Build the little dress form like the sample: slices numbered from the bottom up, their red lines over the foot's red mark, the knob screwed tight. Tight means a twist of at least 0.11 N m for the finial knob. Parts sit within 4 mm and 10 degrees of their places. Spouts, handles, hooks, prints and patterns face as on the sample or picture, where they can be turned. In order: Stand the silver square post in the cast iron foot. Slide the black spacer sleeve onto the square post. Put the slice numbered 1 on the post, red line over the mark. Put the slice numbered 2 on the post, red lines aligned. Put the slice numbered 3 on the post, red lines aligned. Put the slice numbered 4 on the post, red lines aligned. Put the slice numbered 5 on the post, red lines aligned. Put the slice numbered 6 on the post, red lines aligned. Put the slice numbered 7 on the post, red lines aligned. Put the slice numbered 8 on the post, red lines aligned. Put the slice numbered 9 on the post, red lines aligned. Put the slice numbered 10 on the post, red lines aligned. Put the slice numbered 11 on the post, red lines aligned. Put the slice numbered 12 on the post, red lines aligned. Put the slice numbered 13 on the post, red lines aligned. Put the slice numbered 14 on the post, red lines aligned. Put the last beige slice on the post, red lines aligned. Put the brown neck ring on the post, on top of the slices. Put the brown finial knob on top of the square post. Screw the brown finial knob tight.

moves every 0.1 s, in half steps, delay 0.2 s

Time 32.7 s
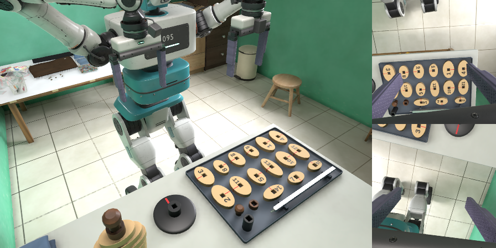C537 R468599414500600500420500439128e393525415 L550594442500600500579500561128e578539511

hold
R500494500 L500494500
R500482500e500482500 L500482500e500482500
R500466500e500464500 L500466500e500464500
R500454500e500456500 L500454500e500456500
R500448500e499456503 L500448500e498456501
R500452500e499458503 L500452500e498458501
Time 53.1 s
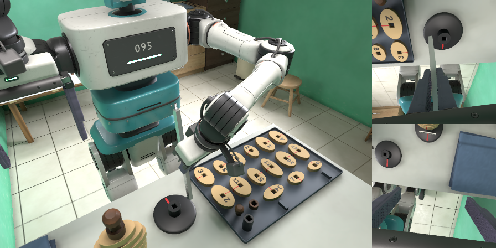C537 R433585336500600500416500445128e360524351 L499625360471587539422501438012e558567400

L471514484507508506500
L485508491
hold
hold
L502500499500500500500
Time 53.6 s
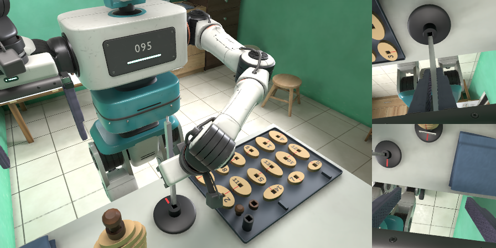C537 R433585336500600500416500445128e360524351 L491628356469582548416500445012e544571392

hold
hold
L500506500
L498512501
L498516501
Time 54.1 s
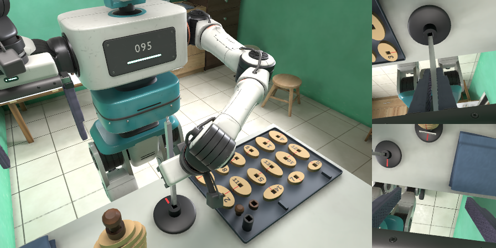C537 R433585336500600500416500445128e360524351 L491628356469582548416500445012e544571392

L500514500500502500500
L500512500
L500510500
L500506500
hold
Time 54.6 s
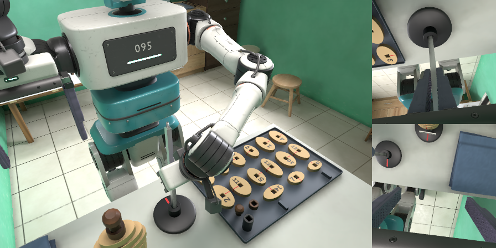C537 R433585336500600500416500445128e360524351 L491632356469582548416500446012e544573391

hold
L500508500
L500516500
L500520500
L502518499
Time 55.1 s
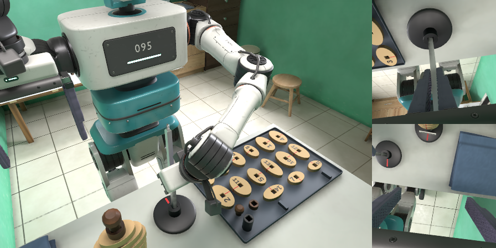C537 R433585336500600500416500445128e360524351 L491634356469582548416500446012e544574392

L500514500
L500510500500500500510
L500504500500500500503
hold
hold
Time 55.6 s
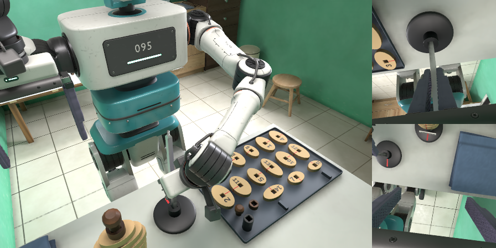C537 R433585336500600500416500445128e360524351 L491638356469582548416500446012e543576392

L500500500500500500516
L500500500
hold
hold
hold
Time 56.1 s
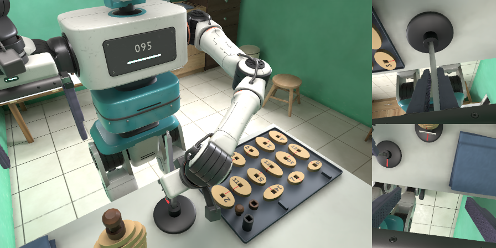C537 R433585336500600500416500445128e360524351 L491638356469582548416500446015e543576392

hold
hold
hold
L511498485496500495500
L524498470488500492504
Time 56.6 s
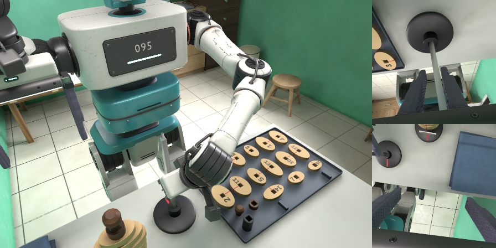C537 R433585336500600500416500445128e360524351 L491638356469582548416500446030e543576392

L544504466480500489500
L565512468473500483500
L578518480470500480500
L581524492467500479500
L579524497467500479500
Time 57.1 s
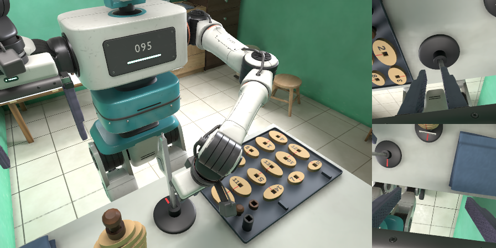C537 R433585336500600500416500445128e360524351 L503640349479592533416500446034e547572393

L572522496468500481500
L564518493468500481500
L560516492467500479500
L553512491467500479500
L546510490468500481500
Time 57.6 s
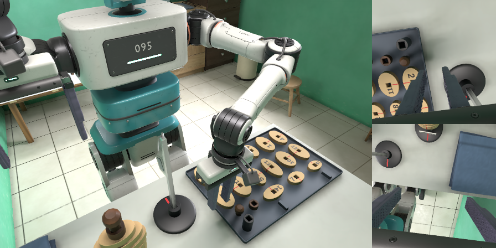C537 R433585336500600500416500445128e360524351 L523646347498600503416500446034e565568406

L544508490470500480500
L544508490470500480500
L544506490467500479500e521494528
L542508491467500479500
L539512490471500482500
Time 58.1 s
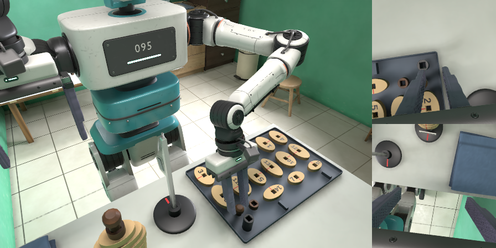C537 R433585336500600500416500445128e360524351 L537649345519593470416500446034e574566417

L534518492476500484500
L520526496485500489500
L507528497
L502518499
hold
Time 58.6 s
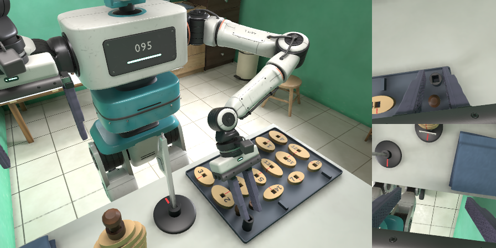C537 R433585336500600500416500445128e360524351 L544653343530583453416500446034e577570421

hold
L499510498
L499520498
L500528500
L500530500
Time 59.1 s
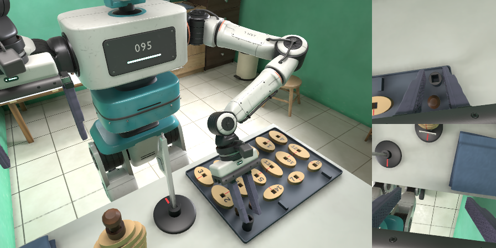C537 R433585336500600500416500445128e360524351 L544656343530583453416500446034e576572421

L500528500
L500522500e496506495
L498512501
hold
hold
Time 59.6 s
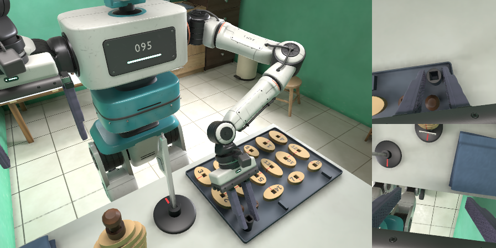C537 R433585336500600500416500445128e360524351 L544663343530583453416500446034e575576420

L500500500500500500466
hold
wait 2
L500498500
L500484500
L500464500
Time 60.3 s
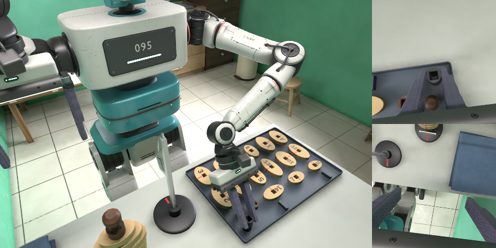C537 R433585336500600500416500445128e360524351 L544663343530583453416500446027e575576420

L494446502500508500500
L487434505500518500500
L479436507500528500500e520454526
L473444507500536500500e519454529
L471448508500538500500e516460532
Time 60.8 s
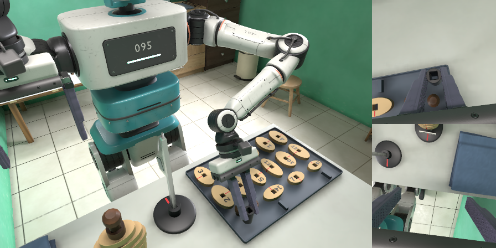C537 R433585336500600500416500445128e360524351 L542652343527583451412500452027e577570423

L471448508500536500500e516462532
L472448510500536500500e515464535
L472448510500538500500e513462536
L472448510500538500500e510460535
L472448510500538500500
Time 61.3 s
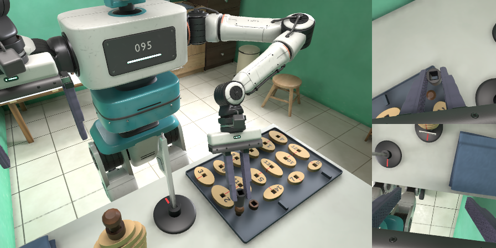C537 R433585336500600500416500445128e360524351 L534636346507583444401500488027e582557433

L470448511501538502500
L470444511501536502500
L469438513500536500500
L465434515500538500500
L463430516500538500500
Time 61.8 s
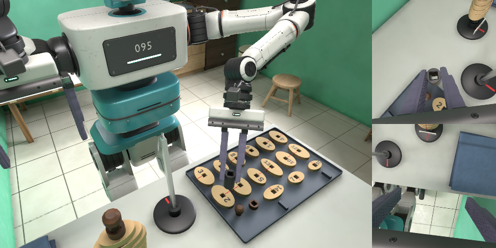C537 R433585336500600500416500445128e360524351 L526622349488583445402500521027e584549440

L461426516500538500500e496474510
L458420518502538499500e492470501
L455416517502538499500e491474493
L454414519500538500500
L453416522501538502500
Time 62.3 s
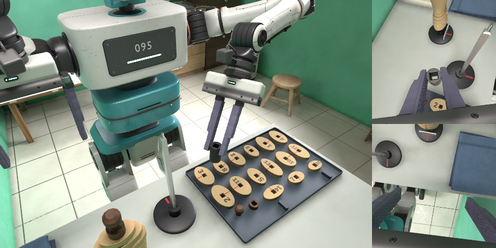C537 R433585336500600500416500445128e360524351 L516602353470583453416500554027e583542444

L449426524501536502500
L447444522500534500500
L454472519500526500500
L465496515500516500500
L482504508501508502500
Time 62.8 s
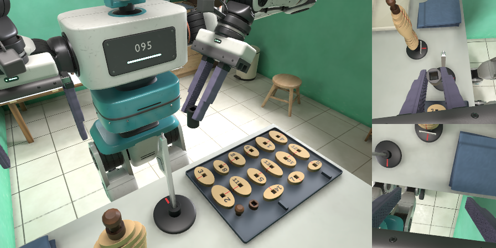C537 R433585336500600500416500445128e360524351 L501580359455583467441500581027e579536437

hold
L500500500
hold
L497500499
L485500491
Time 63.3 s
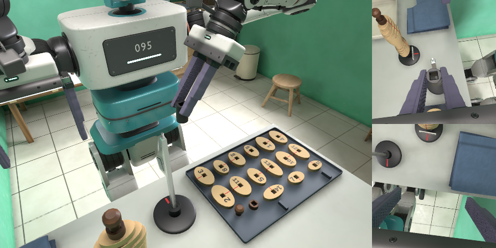C537 R433585336500600500416500445128e360524351 L497580361453583470446499584027e579537436

L473502481
L455504469e472478460
L445506462498500501500e466478451
L462518477e479496465
L488530492
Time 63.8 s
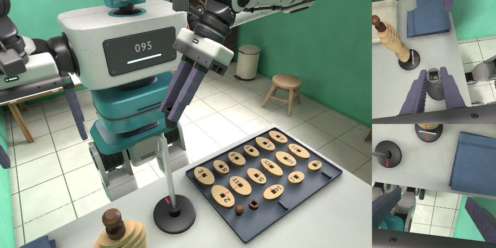C537 R433585336500600500416500445128e360524351 L490581356453583470446499584027e575534430

L503538503
L510542504
L512546508
L515552509
L511570506
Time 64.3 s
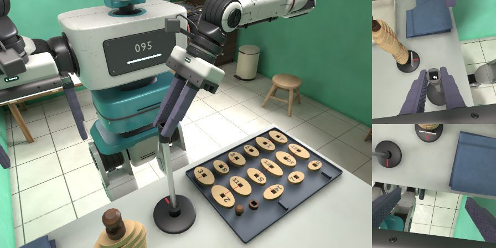C537 R433585336500600500416500445128e360524351 L488590354453583470446500584027e574537426

L504592500
L502604499e503536486
L500606500
L500604500
L500604500
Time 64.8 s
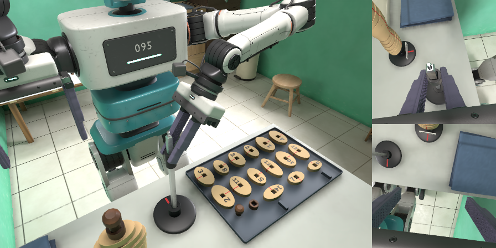C537 R433585336500600500416500445128e360524351 L489614355452583470446500584026e577546425

L500606500
L500604500e495550483
L503596501e490542480
Re500496500 L503584501e491542484
L500560500
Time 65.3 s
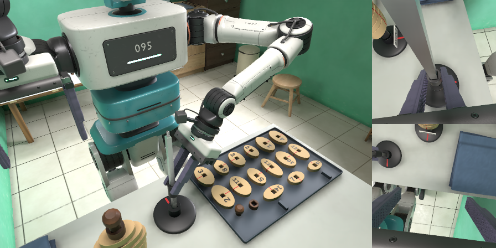C537 R433585336500600500416500445128e360524351 L489643355452583470446499584026e576560421

L500536500499500498510
L500514500501500497509
hold
hold
hold
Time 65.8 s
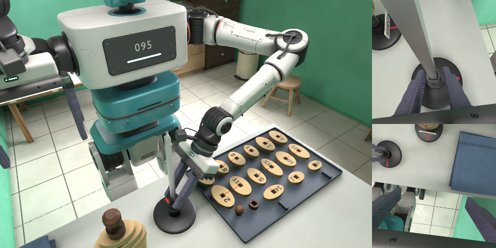C537 R433585336500600500416500445128e360524351 L489655355453583470446500584036e575567418

hold
hold
hold
L512492508
L529482516500500500527
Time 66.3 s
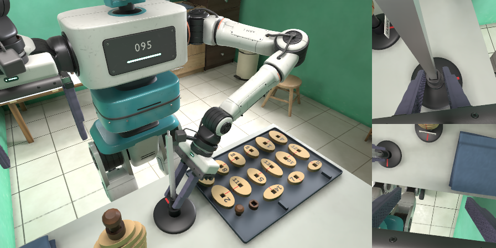C537 R433585336500600500416500445128e360524351 L489655355453583470446500584035e575567418

L550470531498504501500
L564464545500510500500
L565478551500520500500
L558496551500532500500
L554506551502536499500
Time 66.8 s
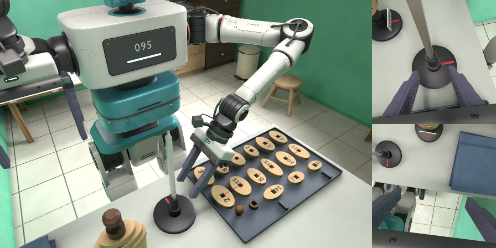C537 R433585336500600500416500445128e360524351 L501648363452583472450500587062e581563430

L551506550502538499500
L551506550500538500500
L554506551500538500500
L557508552500538500500
L557510554500538500500
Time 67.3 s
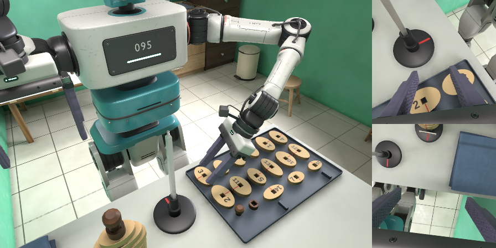C537 R433585336500600500416500445128e360524351 L518649379445583492486500599062e587567448

L560510555502538499500e504500524
L563508556502538499500e503496516
L564508560500536500500e503494523
L564508560499536498500
L567508561499538498500
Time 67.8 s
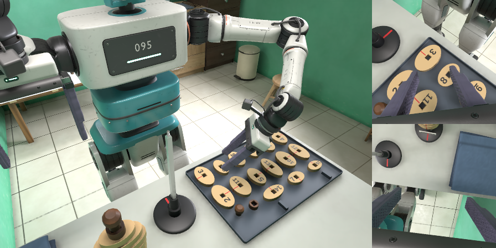C537 R433585336500600500416500445128e360524351 L533651393445583510518500598062e587568453

L569510560502538499500
L569510560502538499500
L569510560501538497500
L567510561499536498500
L568508558500536500500e501490513
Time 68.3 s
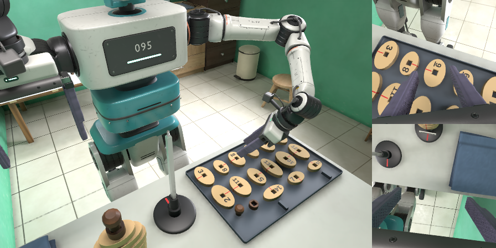C537 R433585336500600500416500445128e360524351 L551654410452583528551500586062e588568460

L568508558502538499500e500490511
L569510556501538497500
L564516553502534499500
L554522547500528500500
L531528528500518500500
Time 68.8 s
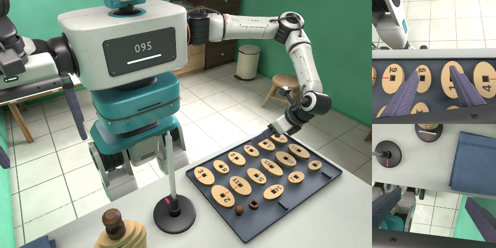C537 R433585336500600500416500445128e360524351 L570656427465583543577500563062e588567464

L513528510
L503518501
hold
hold
hold
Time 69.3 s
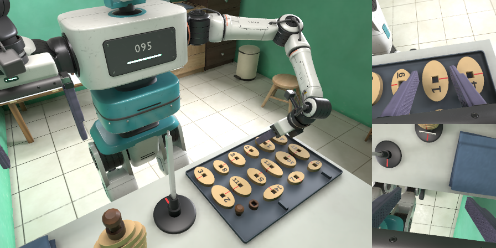C537 R433585336500600500416500445128e360524351 L576662432469583547584500554062e588569465

hold
L501512497
L501524497500502500500
L502528499
L500526500
L500516500
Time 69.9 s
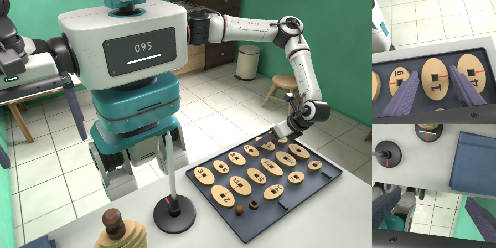C537 R433585336500600500416500445128e360524351 L576666432470583547584500554062e588570464

hold
hold
L500498500499500498460
L500500500499500498460
L500500500500500500460
L500500500500500500460
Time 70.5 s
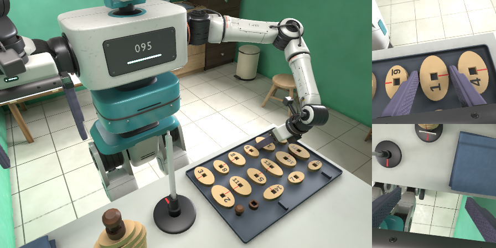C537 R433585336500600500416500445128e360524351 L576668432470583547584500554061e588572463

L500498500500500500490
L500484500500500500490
L497466499500498500490
L484446487500492500500
L466428475501484502500e501474508
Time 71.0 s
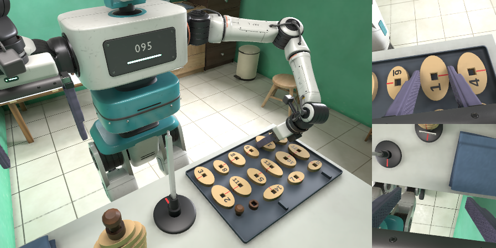C537 R433585336500600500416500445128e360524351 L576666432470583547584500554054e588571463

L449426461501474502500e502470504
L437432448501466502500
L433434444501464502500
L433434444501466502500
L433434444501466502500
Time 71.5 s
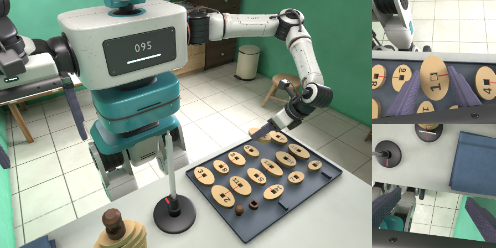C537 R433585336500600500416500445128e360524351 L564647421461583539570500571054e588565466

L433434444501464502500
L433436444500462500500
L433436444500462500500e499474492
L433434444499464503500
L435436443499464503500
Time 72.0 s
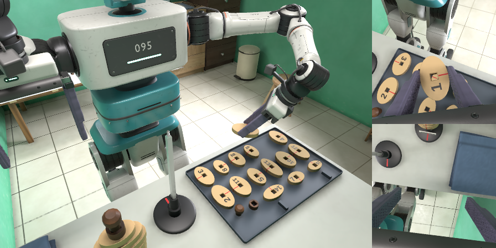C537 R433585336500600500416500445128e360524351 L545629406450583524542499591054e588561463

L435436443500464500500
L437436444500462500500
L438438446499462503500e495470483
L438438446499464503500e493466479
L438438446499464503500e491466473
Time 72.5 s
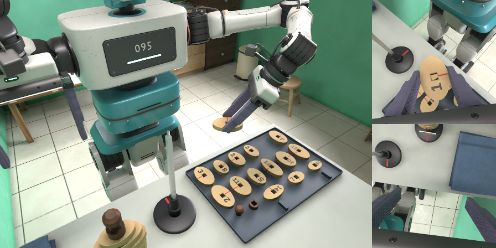C537 R433585336500600500416500445128e360524351 L527611390445583505508499600055e587553459

L441440447498464501500e489462474
L441440447500462500500e486456471
L441440447501462502500e480450467
L439442443499464503500
L437446442498466501500
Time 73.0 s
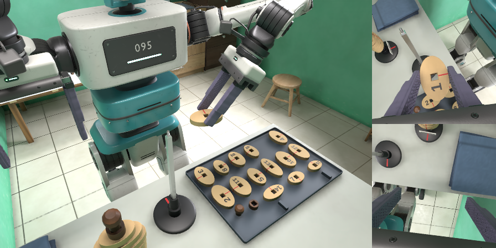C537 R433585336500600500416500445128e360524351 L511594375447583486473500596055e584542451

L431466440500470500500
L431486440500476500500
L448500453499484503500
L468504470498490501500e478480474
L486502487498496501500e487486490
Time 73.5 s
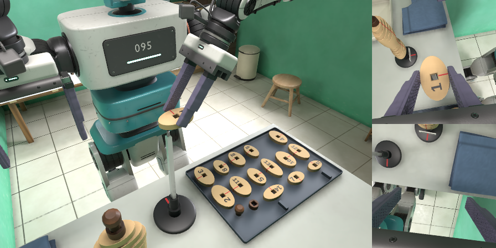C537 R433585336500600500416500445128e360524351 L493584359453583472448500586055e574528436

hold
hold
hold
L500506500500504500500
L499514498500508500500
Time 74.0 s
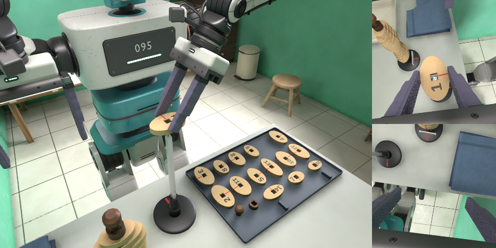C537 R433585336500600500416500445128e360524351 L490585356453583470446500584055e571525433

L498522496500510500500
L498528496500508500500
L499536498500504500500
L500544500
L500562500
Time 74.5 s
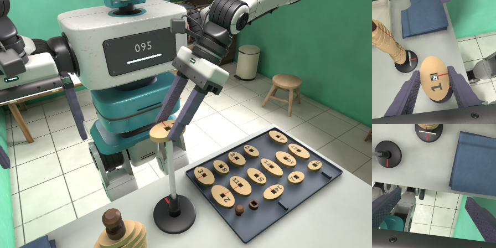C537 R433585336500600500416500445128e360524351 L489592355451583473452500588055e572529429

L500580500
L501592502e503528481
L500596500e499528477
L500598500e497532473
L500598500e497534473
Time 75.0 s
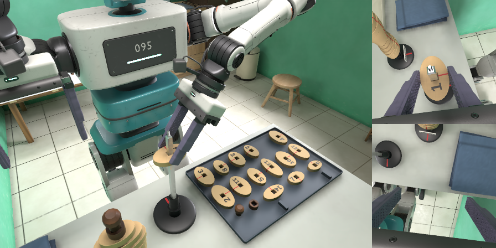C537 R433585336500600500416500445128e360524351 L489611355451583473452500588055e573535426

L503598501e495536472
L502596499
L500586500
L500572500
L502550499
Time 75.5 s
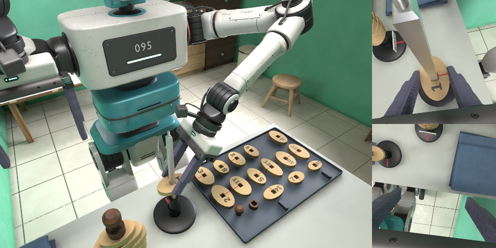C537 R433585336500600500416500445128e360524351 L489638355451583473452500588055e572546418

L500528500500500500510
L500512500500500500509
hold
hold
hold
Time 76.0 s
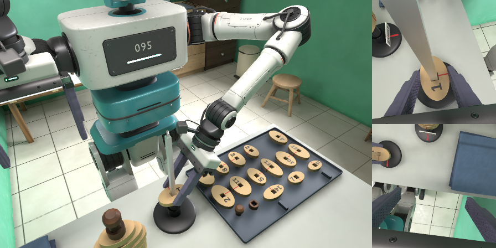C537 R433585336500600500416500445128e360524351 L489648355451583473452500588056e571552414

L500500500
hold
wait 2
L513492505
L527482513
L547472524500504500500
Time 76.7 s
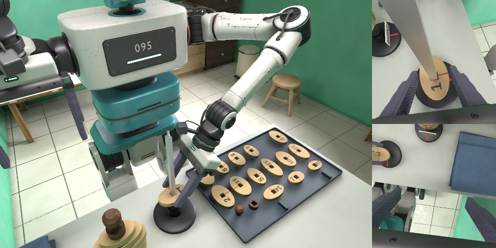C537 R433585336500600500416500445128e360524351 L490648356451583473452500588064e571552414

L559468532500508500500
L557484526500518500500
L545506518502530499500
L536518513502536499500
L533520512500536500500
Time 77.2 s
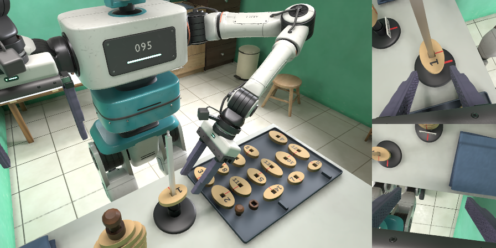C537 R433585336500600500416500445128e360524351 L504643362448583480464500593064e581556430

L531520511500536500500
L530520509500536500500
L527518508499536498500e493514483
L524516510499536498500
L521514509500536500500
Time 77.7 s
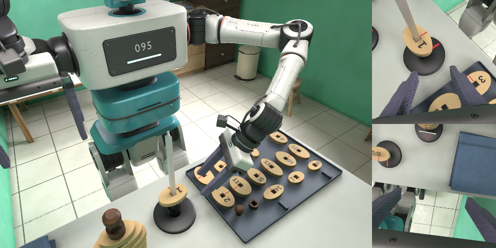C537 R433585336500600500416500445128e360524351 L512648365444583497495500600064e581564430

L521512509500534500500
L518510507500534500500
L516510506500536500500
L516510506499536498500
L516510506499534498500
